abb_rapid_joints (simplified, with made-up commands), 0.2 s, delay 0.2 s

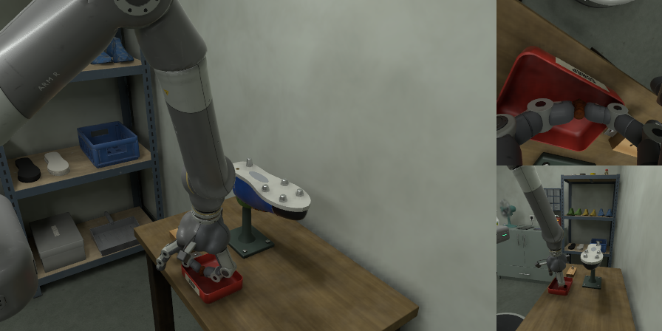R joints 26 44 25 123 -24 19 -112, 496 33 24, 2 21 -98, -48 86 17, 9, tips 0 -17 158, 30 94 176, 0 15 160, -30 102 174. Torso joints 748. Camera 128 -648 644, 54 73 -41, 81 -59 0
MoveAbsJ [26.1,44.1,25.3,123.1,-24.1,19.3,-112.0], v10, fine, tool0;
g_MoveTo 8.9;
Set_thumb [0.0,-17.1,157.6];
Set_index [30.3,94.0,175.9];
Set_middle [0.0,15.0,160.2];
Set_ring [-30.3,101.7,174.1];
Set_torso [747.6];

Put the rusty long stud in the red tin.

MoveAbsJ [26.0,44.0,25.2,123.2,-23.9,19.1,-111.5], v10, fine, tool0;
g_MoveTo 7.8;
Set_thumb [0.0,-18.7,157.6];
Set_index [30.3,94.1,175.8];
Set_ring [-30.3,102.7,174.1];
